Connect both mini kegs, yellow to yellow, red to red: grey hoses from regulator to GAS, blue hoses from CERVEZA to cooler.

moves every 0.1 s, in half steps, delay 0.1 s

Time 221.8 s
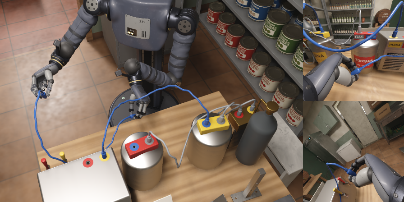C553 R394752451520526406402500479012t515533624i523560626m507559625r490543556l478541551e384800549 L482800458470579446428518567012t515468624i523441625m506441625r490457556l478458551e530822529

hold
hold
hold
Lt502471488
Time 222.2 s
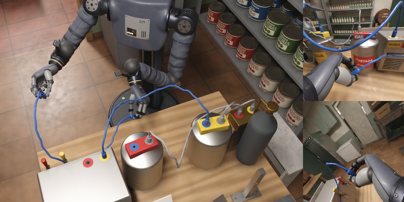C553 R394752451520526406402500479012t515533624i523560626m507559625r490543556l478541551e384800549 L482800458470579446428518567012t515468624i523441625m506441625r490457556l478458551e530822529

hold
R509502491
R524508476
R543516458
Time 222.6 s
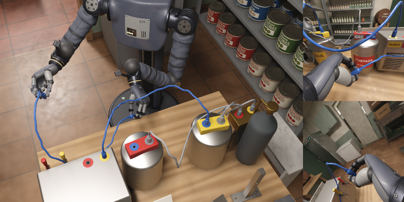C553 R394752450520526406402500479012t515533624i523560626m507559625r490543556l478541551e385800549 L481800458470579446428518567012t514468624i523441625m506441625r490457556l478458551e530822529

R559524443
R571526435e552504453
R573526434e552500453
R573528436e555500455
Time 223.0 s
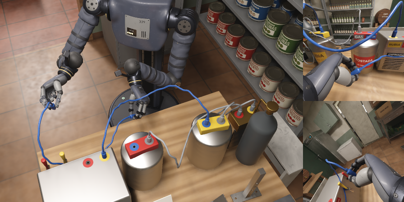C553 R406757438520526406402500479012t515533624i523560626m507559625r490543556l478541551e394801540 L482800458470579446428518567012t514468624i523441625m506441625r490457556l478458551e530822529

R571528435e555494457
R571524431e532474453
R566524427e512456448
R551518431e517458453
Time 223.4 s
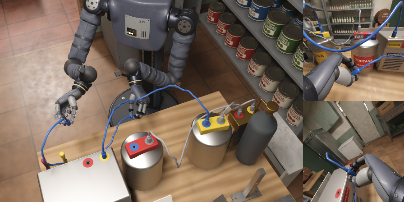C553 R422763423520526406402500479012t515533624i523560626m507559625r490543556l478541551e404799529 L482800458470579446428518567012t514468624i523441625m506441625r490457556l478458551e530822529

R533512440500500500500e528470462
R522506457
R511502474
R503500488500500500500
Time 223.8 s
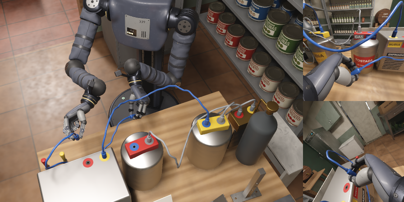C553 R430766410520526405402500480012t515533624i523560626m507559625r490543556l478541551e409792521 L482800458470579446428518567012t514468624i523441625m506441625r490457556l478458551e530822529

R500498496
hold
hold
hold
